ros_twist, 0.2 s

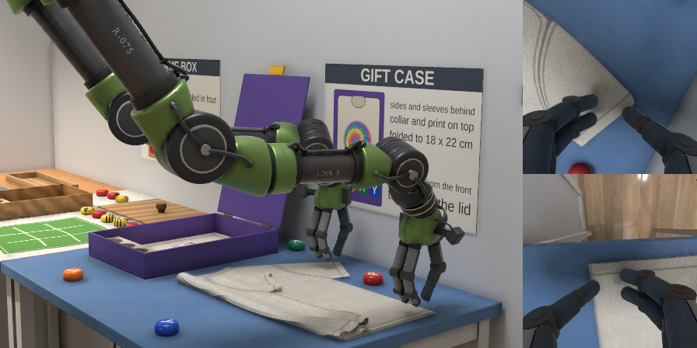R 690 -201 36, -4 -1 -100, -95 -31 4, 22, tips 0 -20 146, 12 19 147, -12 19 147. L 684 119 36, -3 -1 -100, 90 43 -3, 27, tips 0 22 145, 12 -21 146, -12 -21 147. Base. Camera -57 -1355 454, 37 92 -16, 93 -37 0

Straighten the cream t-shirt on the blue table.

right_twist: {linear: {x: 0.002, y: 0.003, z: -0.048}, angular: {x: -0.02, y: 0.07, z: 0.00}}
right_gripper: {position: 0.023}
right_thumb: {thumb_x: 0.000, thumb_y: 0.000, thumb_z: 0.000}
right_index: {index_x: 0.000, index_y: 0.000, index_z: 0.000}
right_middle: {middle_x: 0.000, middle_y: 0.000, middle_z: 0.000}
left_twist: {linear: {x: 0.000, y: 0.002, z: -0.047}, angular: {x: 0.01, y: 0.02, z: 0.00}}
left_gripper: {position: 0.027}
left_thumb: {thumb_x: 0.000, thumb_y: 0.000, thumb_z: 0.000}
left_index: {index_x: 0.000, index_y: 0.000, index_z: 0.000}
left_middle: {middle_x: 0.000, middle_y: 0.000, middle_z: 0.000}
cmd_vel: {linear: {x: 0.000, y: 0.000}, angular: {z: 0.00}}
